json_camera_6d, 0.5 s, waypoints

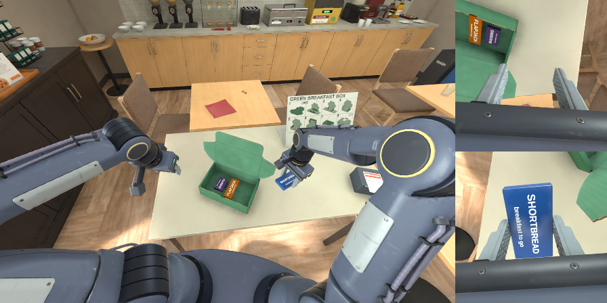R 245 109 688, 1 66 75, -50 -65 57, 51. L -191 59 552, 5 37 93, -99 -11 10, 56. Base. Camera 781, 0 -66 -75
{"right": {"position": [0.245, 0.109, 0.688], "rotation": [-0.864, 0.383, -0.327, -0.503, -0.647, 0.572], "gripper": 0.051}, "left": {"position": [-0.191, 0.059, 0.552], "rotation": [-0.141, 0.921, -0.363, -0.989, -0.113, 0.096], "gripper": 0.056}, "base": [0.000, 0.000, 0.000]}

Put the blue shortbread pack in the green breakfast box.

{"right": {"position": [0.113, 0.121, 0.705], "rotation": [-0.596, 0.601, -0.532, -0.803, -0.446, 0.395], "gripper": 0.049}, "left": {"position": [-0.191, 0.059, 0.552], "rotation": [-0.141, 0.921, -0.362, -0.989, -0.113, 0.096], "gripper": 0.056}, "base": [0.000, 0.000, 0.000]}
